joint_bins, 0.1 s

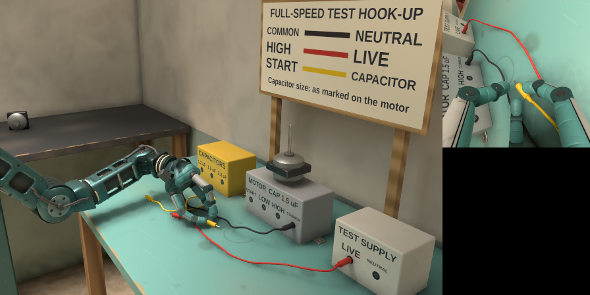R joints -102 33 70 -90 -84 -104, 195 539 870, 75 24 -62, -59 -19 -79, 22, tips 0 -19 152, 17 10 152, -16 10 152. Torso joints 559. Base. Camera 964 91 1341, -80 51 -32, 53 85 0

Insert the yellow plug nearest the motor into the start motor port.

128 128 125 128 128 131 38 128 128 128 128 128 128 128 128 128 128 128 128 128
